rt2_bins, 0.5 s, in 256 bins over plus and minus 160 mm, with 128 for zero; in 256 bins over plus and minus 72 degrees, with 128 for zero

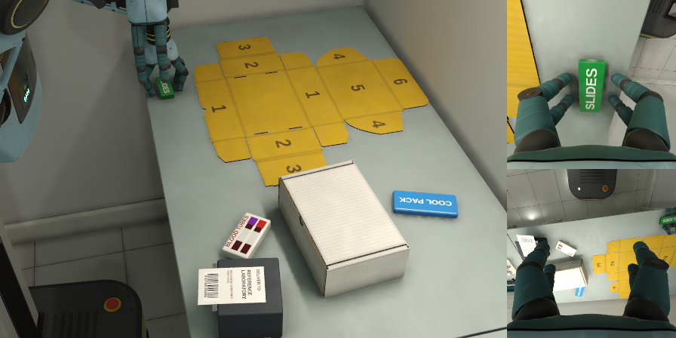R 348 -7 351, 0 0 -100, 0 100 0, 112, tips 19 -66 131, 19 66 131, -19 66 131, -19 -66 131. L 340 375 15, 0 0 -100, -98 -20 0, 54, tips 19 35 131, 19 -35 131, -19 -35 131, -19 35 131. Base. Camera 416 -1022 1003, 8 73 -68, 99 -11 -1

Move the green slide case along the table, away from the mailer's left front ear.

0 128 128 128 128 128 128 0 128 128 128 128 128 128 128 128 128 128 128 128 128 128 128 128 128 128 218 128 117 127 128 141 127 128 140 127 128 116 127 128 128 128
